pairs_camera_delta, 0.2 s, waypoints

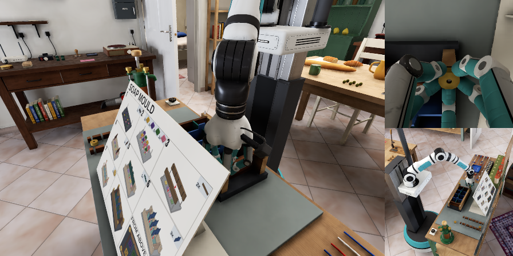R 78 97 478, 0 86 52, -91 -21 36, 20, tips 0 -18 146, 18 -5 146, 11 15 146, -10 14 146, -17 -5 146. Base. Camera 441, 0 -86 -52

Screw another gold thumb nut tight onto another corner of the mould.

position x=+1 y=+0 z=-1 rotation rx=+0.1 ry=+22.1 rz=+13.1 grip=-15 thumb thumb_x=+0 thumb_y=+11 thumb_z=-6 index index_x=-15 index_y=+4 index_z=-8 middle middle_x=-11 middle_y=-12 middle_z=-9 ring ring_x=+11 ring_y=-12 ring_z=-9 little little_x=+17 little_y=+3 little_z=-10 | base forward=+0 left=+0 turn_left=+0.0
